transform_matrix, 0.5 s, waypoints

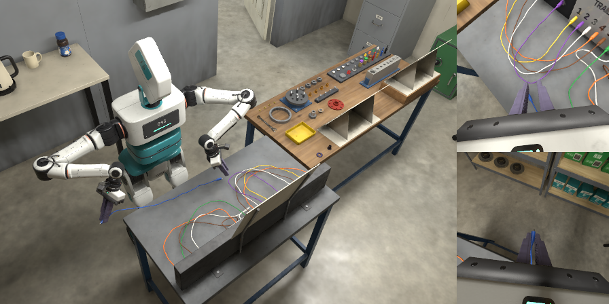R 306 -435 160, 14 -48 -86, -96 -27 0, 11. L 389 222 103, 22 35 -91, 82 -57 -2, 22. Base. Camera 1389 -667 1716, -50 45 -74, 63 78 4
right matrix: 0.230 -0.963 0.138 0.306 -0.833 -0.268 -0.483 -0.435 0.503 -0.004 -0.864 0.160; gripper: 0.011
left matrix: 0.527 0.820 0.223 0.389 0.741 -0.572 0.352 0.222 0.416 -0.020 -0.909 0.103; gripper: 0.022
base: 0.000 0.000 0.000

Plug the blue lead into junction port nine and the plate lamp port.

right matrix: 0.230 -0.963 0.138 0.306 -0.834 -0.268 -0.483 -0.435 0.502 -0.004 -0.865 0.160; gripper: 0.000
left matrix: 0.235 0.964 0.127 0.355 0.839 -0.267 0.474 0.204 0.491 -0.005 -0.871 0.061; gripper: 0.019
